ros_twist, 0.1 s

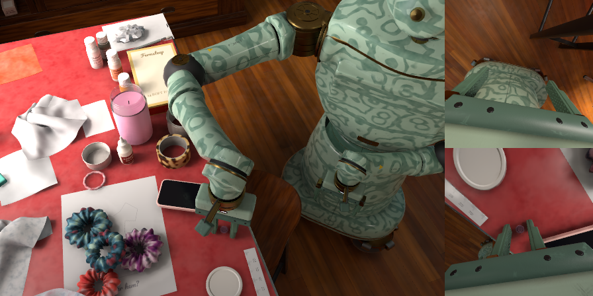R 633 -221 774, 9 2 -100, 20 -98 0, 30. L 284 -15 484, 0 0 -100, 0 -100 0, 110. Camera 970 -63 1578, -53 -26 -81, -45 90 1

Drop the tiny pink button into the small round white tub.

right_twist: {linear: {x: 0.002, y: 0.001, z: -0.015}, angular: {x: 0.00, y: 0.00, z: 0.00}}
right_gripper: {position: 0.030}
left_twist: {linear: {x: 0.000, y: 0.000, z: 0.000}, angular: {x: 0.00, y: 0.00, z: 0.00}}
left_gripper: {position: 0.110}
